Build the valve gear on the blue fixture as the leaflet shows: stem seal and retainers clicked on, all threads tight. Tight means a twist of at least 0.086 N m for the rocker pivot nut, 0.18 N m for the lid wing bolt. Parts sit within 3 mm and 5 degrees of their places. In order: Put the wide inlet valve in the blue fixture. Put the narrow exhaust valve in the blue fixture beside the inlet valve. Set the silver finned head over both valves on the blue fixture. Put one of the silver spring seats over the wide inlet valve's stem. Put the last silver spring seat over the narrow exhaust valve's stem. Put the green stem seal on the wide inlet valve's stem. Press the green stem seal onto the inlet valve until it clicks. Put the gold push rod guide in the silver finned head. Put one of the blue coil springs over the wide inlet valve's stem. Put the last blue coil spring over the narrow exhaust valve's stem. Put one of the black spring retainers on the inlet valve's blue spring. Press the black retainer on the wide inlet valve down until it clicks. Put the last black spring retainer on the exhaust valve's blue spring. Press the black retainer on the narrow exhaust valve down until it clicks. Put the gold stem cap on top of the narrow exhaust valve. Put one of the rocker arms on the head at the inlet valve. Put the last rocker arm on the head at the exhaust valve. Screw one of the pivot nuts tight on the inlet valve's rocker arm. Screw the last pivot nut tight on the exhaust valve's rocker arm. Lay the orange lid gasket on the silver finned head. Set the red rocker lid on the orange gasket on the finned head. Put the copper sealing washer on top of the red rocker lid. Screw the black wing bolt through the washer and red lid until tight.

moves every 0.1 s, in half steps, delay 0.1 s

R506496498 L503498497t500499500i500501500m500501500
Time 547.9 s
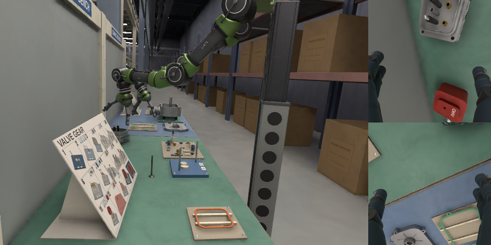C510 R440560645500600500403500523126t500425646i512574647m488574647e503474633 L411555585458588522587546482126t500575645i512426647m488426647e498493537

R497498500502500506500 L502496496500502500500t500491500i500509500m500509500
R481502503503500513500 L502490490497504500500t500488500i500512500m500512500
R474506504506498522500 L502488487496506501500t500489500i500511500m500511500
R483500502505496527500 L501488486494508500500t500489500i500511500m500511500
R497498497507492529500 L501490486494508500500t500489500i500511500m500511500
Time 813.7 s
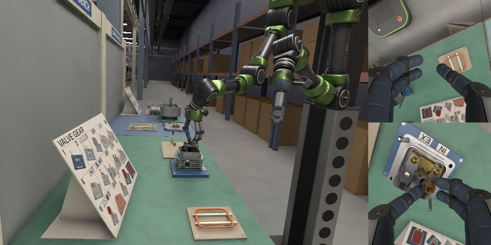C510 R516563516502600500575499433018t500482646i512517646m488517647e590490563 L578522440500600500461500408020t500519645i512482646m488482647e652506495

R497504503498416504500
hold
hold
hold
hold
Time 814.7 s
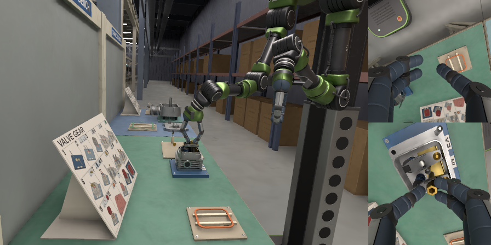C510 R515564516500600500599500485011t500486646i512515646m488514647e596496570 L578522440500600500461500408020t500519645i512482646m488482647e652506495

Rt500503500i500495500
Rt500500499i500494500
Ri500493499
Ri500493499
Rt500503499i500496498m500498499
Rt500510496i500492496m500492497
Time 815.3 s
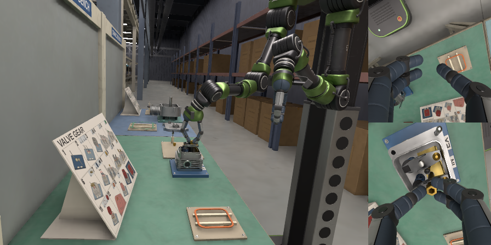C510 R515564516500600500599500485008t500487645i512511648m488513647e597496570 L578522440500600500461500408020t500519645i512482646m488482647e652506495

Rt500516493i500487494m500488495
R501498502500502500500t500517492i500485493m500487494
R503498503500536500500t500512495i500489495m500491497
R504498502500580500500
R505498503500620500500t500511495
R505498503500638500500t500513494i500488495m500490496
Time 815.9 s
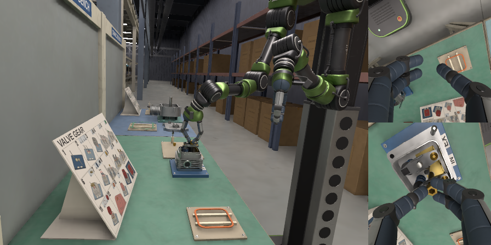C510 R515564516500600500595500469004t500489645i512510647m488511646e595495568 L578522441500600500461500408020t500519645i512482646m488482647e652506495

R505498503498644501500t500515493i500487494m500489495
R505498503498644504500t500517492i500486494m500488495
R505498503495646504500
R505498503494646505500i500486494
R507498502491646502500
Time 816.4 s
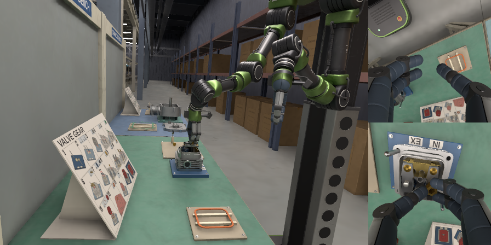C510 R516564516498600498526498404004t500489645i512509646m488510646e582483557 L578522441500600500461500408020t500519645i512482646m488482647e652506495

R507498502492646499500
R507498502490646498500
R506496500490646495500
R504498502492644494500
R503498500492644491500
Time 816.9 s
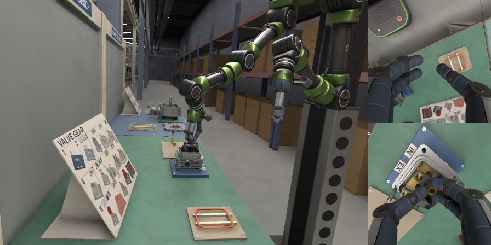C510 R516564516493600496431492428003t500489644i512509647m488511646e571472554 L578522440500600500462500408020t500519645i512482646m488482647e652506495

R503498500494646490500
R503498500496646490500
R502498499498646489500
R500498500501646489500
R500498500499646490500
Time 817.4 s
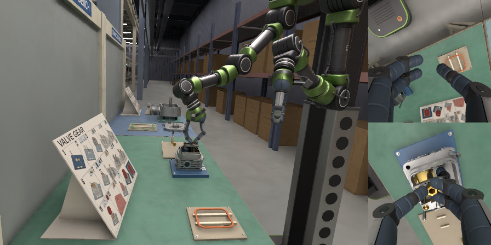C510 R517564515496600499402496521003t500489644i512509647m488511646e570477563 L578522440500600500462500408020t500519645i512482646m488482647e652506495

R500498500498644494500
R501498502497610497500
R503498503497566500500
R504498505i500491496m500484493
Ri500501501m500481492
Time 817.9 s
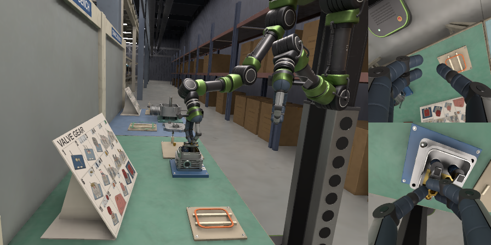C510 R516564515500600501452500588001t500490645i512501643m488514647e581489572 L578522440500600500462500408020t500519645i512482646m488482647e652506495

hold
hold
hold
Rt500508496m500490496
Rt500499500i500499500m500499500
Rt500498500i500502500m500501500
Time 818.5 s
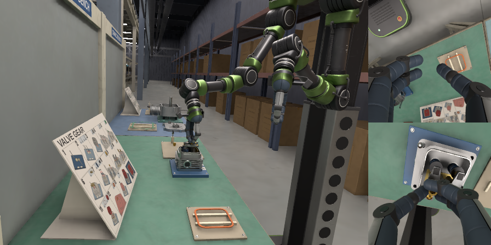C510 R516564514500600500455500589001t500490645i512500643m488515647e582490573 L578522440500600500461500408020t500519645i512482646m488482647e652506495

Rt500498500i500504500m500502500
Rt500497500i500506501m500504500
Rt500495500i500513502m500504499
Rt500495500i500517504m500502499
Rt500497501i500520505m500499500
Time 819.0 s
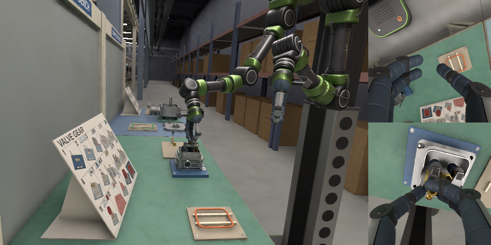C510 R516564515500600500455500590009t500485645i512502642m488519647e582490573 L578522440500600500461500408020t500519645i512482646m488482647e652506495

R505498506i500519505m500498500
R507490508i500517504
R501474504i500503501
R501464502i500495500
R501466502
